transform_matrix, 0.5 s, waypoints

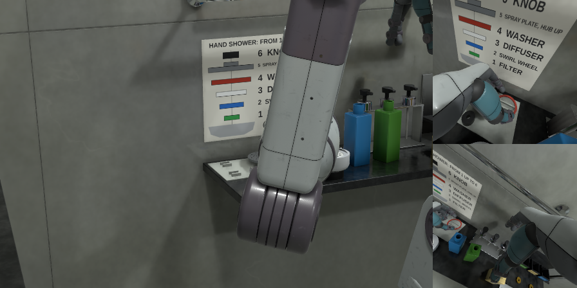R 529 -279 272, 0 0 -100, 100 0 0, 119, tips 21 -14 152, 30 130 154, 6 130 155. L 623 -43 40, 39 -59 -71, -84 -55 0, 36, tips 22 -19 154, 22 -97 155, 9 -54 93. Camera -813 755 532, 89 -36 -29, -38 -92 -2
right matrix: 0.000 1.000 0.000 0.529 1.000 0.000 0.000 -0.279 0.000 0.000 -1.000 0.272; gripper: 0.119; thumb: 0.021 -0.014 0.152; index: 0.030 0.130 0.154; middle: 0.006 0.130 0.155
left matrix: 0.386 -0.838 0.385 0.623 -0.594 -0.545 -0.592 -0.043 0.706 0.000 -0.708 0.040; gripper: 0.036; thumb: 0.022 -0.019 0.154; index: 0.022 -0.097 0.155; middle: 0.009 -0.054 0.093

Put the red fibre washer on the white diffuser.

right matrix: 0.000 1.000 0.000 0.528 1.000 0.000 0.000 -0.279 0.000 0.000 -1.000 0.272
left matrix: 0.385 -0.839 0.384 0.625 -0.594 -0.544 -0.593 -0.047 0.706 0.000 -0.708 0.028; gripper: 0.035; thumb: 0.022 -0.021 0.154; index: 0.022 -0.095 0.155
